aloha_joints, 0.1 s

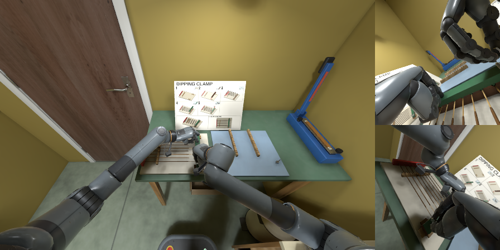R joints 11 37 -50 129 8 -75 40, 458 -55 76, -1 -2 -100, 91 41 -2, 5, tips 17 33 123, 24 55 124, 6 55 125, -14 43 57. L joints 26 24 -34 86 94 -39 -65, 599 -51 52, 20 -58 -79, -26 75 -61, 0, tips 23 -44 81, 23 -47 124, 6 -44 75, -13 -40 67. Torso joints 712. Base. Head 0 46. Camera 155 0 649, 69 0 -73, 0 -100 0
[0.455, 0.414, -0.594, 1.494, 1.647, -0.680, -1.126, 0.00, 0.023, -0.044, 0.081, 0.023, -0.047, 0.124, 0.006, -0.044, 0.075, -0.013, -0.040, 0.067, 0.184, 0.643, -0.866, 2.247, 0.140, -1.315, 0.695, 0.05, 0.017, 0.033, 0.123, 0.024, 0.055, 0.124, 0.006, 0.055, 0.125, -0.014, 0.043, 0.057, 0.712, 0.000, 0.000, 0.000, 0.001, 0.798]

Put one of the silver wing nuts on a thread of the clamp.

[0.456, 0.412, -0.596, 1.484, 1.648, -0.682, -1.133, 0.00, 0.023, -0.044, 0.080, 0.024, -0.042, 0.122, 0.006, -0.044, 0.075, -0.013, -0.040, 0.067, 0.191, 0.637, -0.874, 2.231, 0.134, -1.316, 0.693, 0.00, 0.017, 0.039, 0.122, 0.024, 0.053, 0.123, 0.006, 0.052, 0.123, -0.013, 0.043, 0.057, 0.712, 0.000, 0.000, 0.000, 0.001, 0.798]
